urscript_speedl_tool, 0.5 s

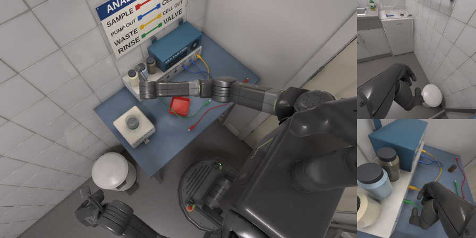R -108 888 511, -36 92 17, 79 20 58, 14, tips 17 27 107, 17 68 108, 6 44 75, -10 40 66, -21 39 60. L -297 759 12, -24 80 55, 78 -17 60, 9, tips 18 -30 107, 17 -65 108, 6 -44 74, -10 -40 66, -21 -39 60. Base. Camera 958, 1 93 38, 100 -1 0

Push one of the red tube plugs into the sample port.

speedl(in_tool([-0.064, 0.023, -0.030, 0.08, -0.05, -0.41]), a=5) # right
rq_move(240) # right
set_thumb([0.000, 0.005, -0.002]) # right
set_index([0.001, -0.005, 0.000]) # right
set_middle([0.000, -0.002, -0.001]) # right
set_ring([0.000, 0.000, -0.002]) # right
set_little([0.000, -0.002, 0.000]) # right
speedl(in_tool([0.000, 0.001, 0.000, 0.00, 0.00, 0.00]), a=5) # left
rq_move(230) # left
set_thumb([0.000, 0.000, 0.000]) # left
set_index([0.000, 0.000, 0.000]) # left
set_middle([0.000, 0.000, 0.000]) # left
set_ring([0.000, 0.000, 0.000]) # left
set_little([0.000, 0.000, 0.000]) # left
set_base([0.000, 0.000, 0.000])
